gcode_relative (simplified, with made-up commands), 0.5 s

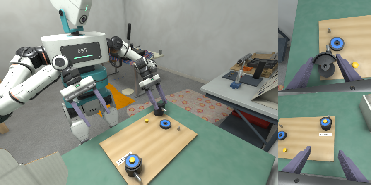R 472 -69 966, 54 21 -82, 5 -97 -22, 82. L 482 285 885, 57 10 -82, 16 -99 -1, 68. Camera 937 -164 1340, -72 48 -51, 57 82 -3

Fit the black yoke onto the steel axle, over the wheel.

T2 G91 G1 X0.0 Y-0.2 Z-36.0 A0.0 B0.0 C0.0 S53.5
